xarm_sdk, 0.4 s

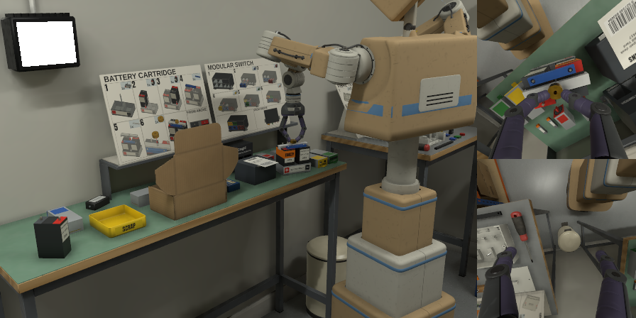R 341 -377 177, 0 0 -100, 0 100 0, 126, tips 0 -74 146, 0 74 147. L 409 163 135, 1 0 -100, 41 91 0, 16, tips 0 15 145, 0 -18 146. Base. Camera -1065 1302 602, 82 -49 -28, -52 -85 -2
right.set_servo_cartesian([341.2, -376.8, 177.2, 179.9, -0.1, 180.0])
right.set_gripper_position(850)
right.move_thumb(0.0, -74.4, 146.1)
right.move_index(0.0, 73.6, 146.7)
left.set_servo_cartesian([409.0, 162.8, 135.4, -180.0, 0.4, 155.7])
left.set_gripper_position(109)
left.move_thumb(0.0, 15.1, 144.9)
left.move_index(0.0, -17.8, 145.8)
base.move(0.0, 0.0, 0.0)

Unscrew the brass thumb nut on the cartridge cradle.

right.set_servo_cartesian([341.2, -376.6, 177.3, 179.9, -0.1, 180.0])
left.set_servo_cartesian([406.8, 164.4, 135.0, -179.8, 0.0, 205.3])
left.set_gripper_position(10)
left.move_thumb(0.0, -22.8, 119.0)
left.move_index(0.0, 35.1, 102.8)
base.move(0.0, -0.2, 0.0)
